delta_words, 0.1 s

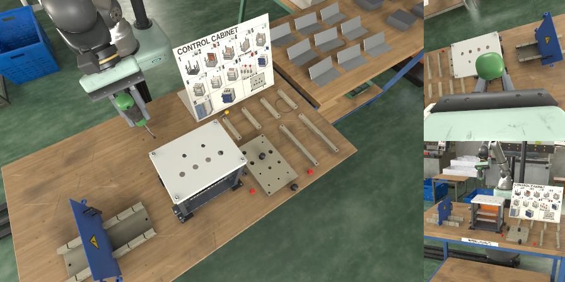R -161 399 275, 33 85 -41, -89 14 -44, 27. Base. Camera 750, 2 88 47, 100 -2 0

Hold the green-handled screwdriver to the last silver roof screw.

R right 7 up 6 near 24 tipnear 7 ccw 4 tipleft 4 close 27
